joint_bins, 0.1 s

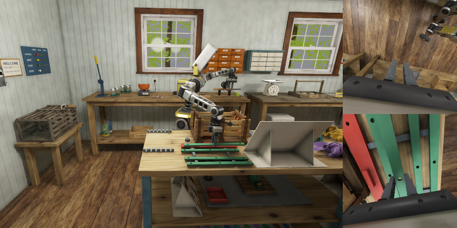R joints 84 92 -100 64 -82 76 -50, 295 -673 908, 0 0 -100, 36 -93 0, 25. L joints 124 83 -105 105 -81 107 -48, 360 430 1092, 0 0 -100, -94 -33 0, 19. Torso joints 436. Base. Camera 355 -1764 1403, -29 92 -28, 95 30 1

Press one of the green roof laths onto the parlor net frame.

133 134 139 147 121 142 142 0 128 128 128 128 128 128 128 44 128 128 128 128
